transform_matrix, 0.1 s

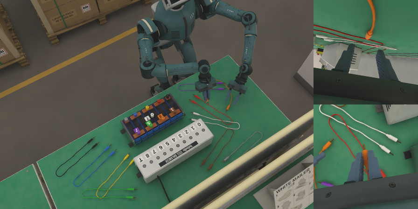R 574 -139 134, 44 -11 -89, -10 -99 7, 10. L 639 2 51, 39 -72 -58, 88 47 0, 44. Base. Camera 1150 -761 1617, -42 21 -88, 53 85 -4
right matrix: 0.892 -0.097 0.442 0.574 -0.054 -0.993 -0.109 -0.139 0.449 0.073 -0.891 0.134; gripper: 0.010
left matrix: -0.276 0.880 0.386 0.639 0.507 0.475 -0.719 0.002 -0.816 -0.003 -0.577 0.051; gripper: 0.044
base: 0.000 0.000 0.000

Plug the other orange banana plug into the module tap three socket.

right matrix: 0.892 -0.098 0.442 0.574 -0.055 -0.992 -0.109 -0.139 0.449 0.073 -0.891 0.134; gripper: 0.000
left matrix: -0.276 0.880 0.386 0.642 0.507 0.475 -0.719 -0.003 -0.816 -0.003 -0.577 0.042; gripper: 0.034
